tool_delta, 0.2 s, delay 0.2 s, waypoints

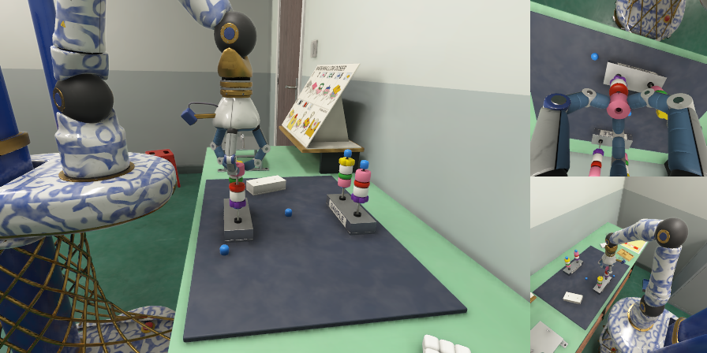R -53 197 563, 0 100 0, 13 0 99, 26, tips 0 -21 131, 18 10 132, -18 10 131. Base. Camera 353, 1 35 94, 100 -2 0

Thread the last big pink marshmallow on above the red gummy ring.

R500499520500500499486t500503499i495497497m506497498 B500500500
